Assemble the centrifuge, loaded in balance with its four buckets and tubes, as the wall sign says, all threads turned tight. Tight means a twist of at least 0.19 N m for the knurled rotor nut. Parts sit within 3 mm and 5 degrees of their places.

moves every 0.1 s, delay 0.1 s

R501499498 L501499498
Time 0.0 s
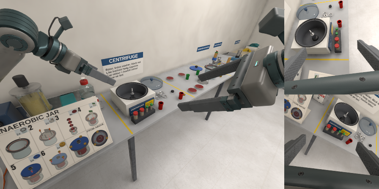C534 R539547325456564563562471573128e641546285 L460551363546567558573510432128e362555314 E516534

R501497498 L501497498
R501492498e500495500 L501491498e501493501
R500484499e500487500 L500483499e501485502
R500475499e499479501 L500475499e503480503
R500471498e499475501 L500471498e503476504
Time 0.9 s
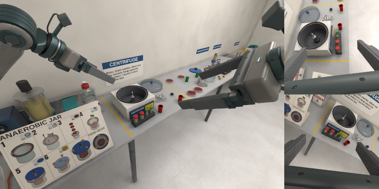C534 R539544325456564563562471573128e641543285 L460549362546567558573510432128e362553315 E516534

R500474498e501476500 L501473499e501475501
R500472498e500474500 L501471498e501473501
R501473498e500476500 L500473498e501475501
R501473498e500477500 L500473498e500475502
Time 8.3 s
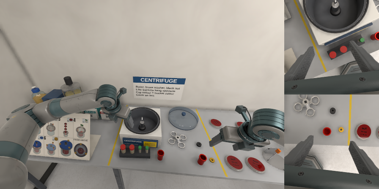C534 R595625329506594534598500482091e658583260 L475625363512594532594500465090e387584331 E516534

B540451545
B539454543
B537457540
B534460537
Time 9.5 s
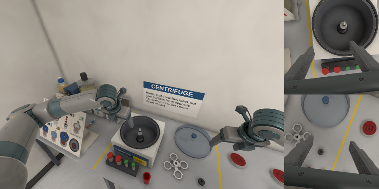C534 R595625329506594534598500482091e656582256 L475625362512594532594500465090e385584332 E516534

B505493507
R497498498500500499500
R498498498 L498499498
hold
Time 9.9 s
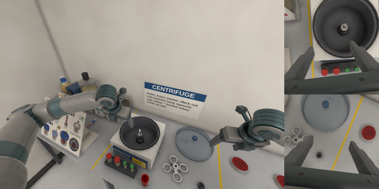C534 R595625329506594534598500482091e655582256 L475625362512594532594500465090e385584332 E516534

hold
hold
hold
hold
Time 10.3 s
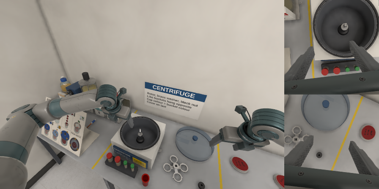C534 R595625329507594534598500482091e656583256 L475625363512594532594500465090e386584332 E516534

hold
hold
hold
hold
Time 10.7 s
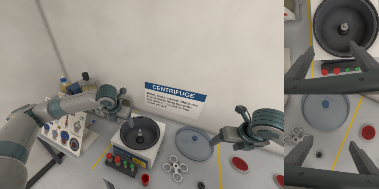C534 R595625329507594534598500482091e656583256 L475625363512594532594500465090e386584332 E516534

E499500
E484506
E455516
E423528
E400536
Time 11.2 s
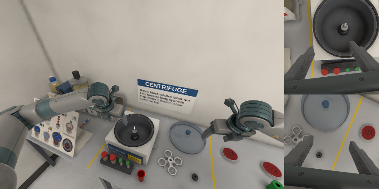C537 R578624343501594534600500497091e649581280 L455624357507594534598500479090e371583313 E507537

E395538
E409533
E440522
hold
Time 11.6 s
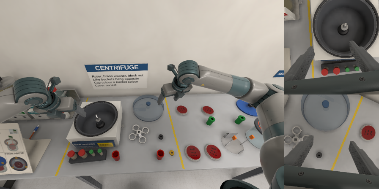C545 R527621365488594532593500536091e617578335 L408621330493594534598500519090e348580257 E484545

hold
hold
hold
hold
hold
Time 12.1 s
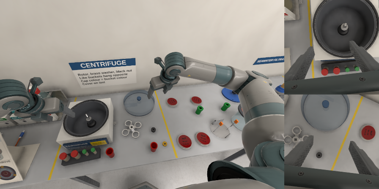C546 R522621366486594532592500540091e613578340 L404620327492594533597500523090e347579251 E482546

R515499501500504500500 L514501502500501500500
R531501503500507500500 L529504505500502500500
R550506506500512500500 L546511509500503500500
R563512508500514500500 L557518511500503500500
R570516509501516500500 L563524512500504500500
